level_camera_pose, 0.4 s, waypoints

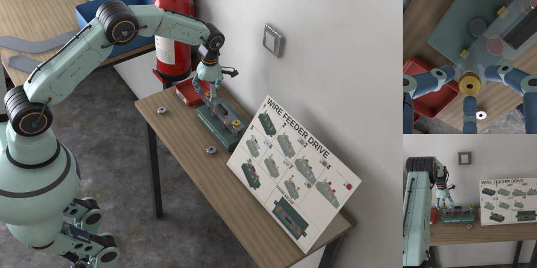R 37 1243 1357, 0 100 0, -72 0 -69, 42, tips 0 -29 147, 25 14 146, -25 15 146. Base. Camera 1361, 0 73 68, 100 -1 0
R509811589500600500428500431042t500500500i500500500m500500500 B500500500

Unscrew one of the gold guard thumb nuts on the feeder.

R509811589500600499428500431029t500509500i494497500m506497500
